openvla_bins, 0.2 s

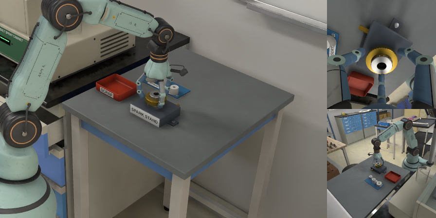R -25 -43 1916, -6 84 53, -68 35 -64, 83, tips 0 -50 146, 43 25 146, -43 25 146. Base. Camera 1058, 6 -84 -53

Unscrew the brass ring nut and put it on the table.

128 128 128 127 147 140 151 128 128 128 128 128 128 128 128 128 128 128 128
